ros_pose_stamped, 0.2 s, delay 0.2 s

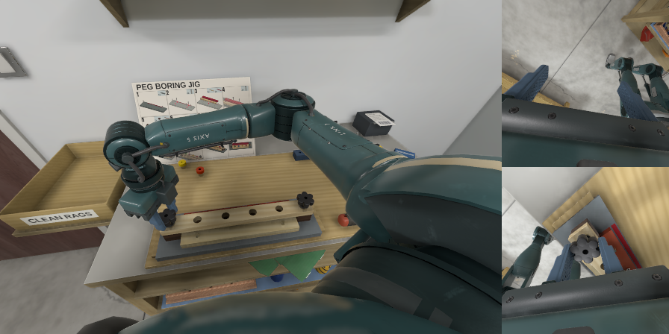R 424 -40 106, 0 -1 -100, 63 -78 1, 40. L 271 514 289, 0 0 -100, 0 -100 0, 110. Base. Head -36 42. Camera 97 -49 496, 60 -44 -67, -59 -81 0
right_pose: {position: {x: 0.4244, y: -0.0398, z: 0.1058}, orientation: {x: 0.942, y: 0.335, z: 0.000, w: 0.003}}
right_gripper: {position: 0.0402}
left_pose: {position: {x: 0.2711, y: 0.5136, z: 0.2888}, orientation: {x: -1.000, y: 0.000, z: 0.000, w: 0.000}}
left_gripper: {position: 0.1100}
base: {forward: 0.0000, left: 0.0000, turn_left: 0.000}
head: {pan: -0.626, tilt: 0.731}

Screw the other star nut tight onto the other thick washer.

right_pose: {position: {x: 0.4244, y: -0.0398, z: 0.1058}, orientation: {x: 0.999, y: 0.034, z: -0.001, w: 0.003}}
right_gripper: {position: 0.0302}
base: {forward: -0.0002, left: -0.0001, turn_left: 0.000}
